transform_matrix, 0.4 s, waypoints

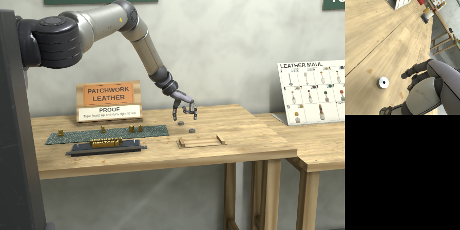R 483 -521 61, -1 0 -100, -13 -99 0, 42, tips 13 2 104, 13 77 105, 6 37 62, -9 34 55. Base. Camera -750 -312 435, 95 -12 -28, -14 -99 -3
matrix: 0.992 -0.126 -0.009 0.483 -0.126 -0.992 0.003 -0.521 -0.009 -0.002 -1.000 0.061; gripper: 0.042; thumb: 0.013 0.002 0.104; index: 0.013 0.077 0.105; middle: 0.006 0.037 0.062; ring: -0.009 0.034 0.055
base: 0.000 0.000 0.000

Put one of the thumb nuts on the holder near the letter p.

matrix: 0.986 -0.169 -0.007 0.491 -0.169 -0.986 0.003 -0.549 -0.008 -0.001 -1.000 0.050; ring: -0.008 0.034 0.054
